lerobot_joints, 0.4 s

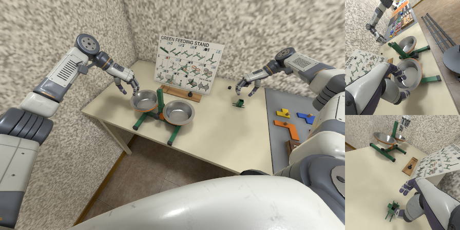R joints 84 68 -98 44 137 -88 -83, 499 -558 951, -20 13 -97, 52 85 1, 45, tips 15 17 124, 24 77 126, 6 77 126, -10 40 66, -21 39 60. L joints 75 19 -58 62 99 -92 -66, 604 55 1024, 0 0 -100, 30 95 0, 30, tips 15 -24 125, 24 -70 125, 7 -70 125, -10 -40 66, -21 -39 60. Torso joints 710. Base. Head -16 52. Camera 122 -21 1414, 59 -17 -79, -28 -96 0
{"right_j1.pos": 84.2, "right_j2.pos": 67.8, "right_j3.pos": -97.6, "right_j4.pos": 44.0, "right_j5.pos": 136.8, "right_j6.pos": -88.2, "right_j7.pos": -82.8, "right_grip.pos": 47, "right_thumb_x.pos": 14.5, "right_thumb_y.pos": 16.6, "right_thumb_z.pos": 124.3, "right_index_x.pos": 23.6, "right_index_y.pos": 77.1, "right_index_z.pos": 125.6, "right_middle_x.pos": 6.2, "right_middle_y.pos": 76.7, "right_middle_z.pos": 125.7, "right_ring_x.pos": -9.8, "right_ring_y.pos": 39.9, "right_ring_z.pos": 65.9, "right_little_x.pos": -21.4, "right_little_y.pos": 39.4, "right_little_z.pos": 59.8, "left_j1.pos": 75.5, "left_j2.pos": 18.7, "left_j3.pos": -58.3, "left_j4.pos": 62.5, "left_j5.pos": 99.1, "left_j6.pos": -92.5, "left_j7.pos": -65.6, "left_grip.pos": 31, "left_thumb_x.pos": 15.3, "left_thumb_y.pos": -24.5, "left_thumb_z.pos": 124.6, "left_index_x.pos": 23.5, "left_index_y.pos": -69.6, "left_index_z.pos": 125.4, "left_middle_x.pos": 6.6, "left_middle_y.pos": -69.7, "left_middle_z.pos": 125.3, "left_ring_x.pos": -10.1, "left_ring_y.pos": -40.2, "left_ring_z.pos": 65.8, "left_little_x.pos": -21.2, "left_little_y.pos": -38.9, "left_little_z.pos": 59.6, "t1.pos": 709.6, "forward.pos": 0.0, "left.pos": 0.0, "turn_left.pos": 0.0, "pan.pos": -16.3, "tilt.pos": 52.3}

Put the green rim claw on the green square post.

{"right_j1.pos": 81.2, "right_j2.pos": 66.1, "right_j3.pos": -97.6, "right_j4.pos": 39.4, "right_j5.pos": 138.1, "right_j6.pos": -87.5, "right_j7.pos": -84.0, "right_grip.pos": 47, "right_thumb_x.pos": 14.6, "right_thumb_y.pos": 16.4, "right_thumb_z.pos": 124.3, "right_index_x.pos": 23.5, "right_index_y.pos": 77.2, "right_index_z.pos": 125.6, "right_middle_x.pos": 6.2, "right_middle_y.pos": 76.7, "right_middle_z.pos": 125.6, "right_ring_x.pos": -9.8, "right_ring_y.pos": 39.8, "right_ring_z.pos": 65.8, "right_little_x.pos": -20.9, "right_little_y.pos": 39.5, "right_little_z.pos": 59.0, "left_j1.pos": 75.4, "left_j2.pos": 18.6, "left_j3.pos": -58.3, "left_j4.pos": 62.4, "left_j5.pos": 99.1, "left_j6.pos": -92.4, "left_j7.pos": -65.7, "left_grip.pos": 31, "left_thumb_x.pos": 15.5, "left_thumb_y.pos": -24.2, "left_thumb_z.pos": 124.7, "left_index_x.pos": 23.5, "left_index_y.pos": -69.7, "left_index_z.pos": 125.4, "left_middle_x.pos": 6.5, "left_middle_y.pos": -69.8, "left_middle_z.pos": 125.3, "left_ring_x.pos": -10.1, "left_ring_y.pos": -39.9, "left_ring_z.pos": 65.6, "left_little_x.pos": -20.9, "left_little_y.pos": -38.9, "left_little_z.pos": 59.7, "t1.pos": 710.6, "forward.pos": 0.1, "left.pos": 0.1, "turn_left.pos": 0.0, "pan.pos": -16.2, "tilt.pos": 52.3}
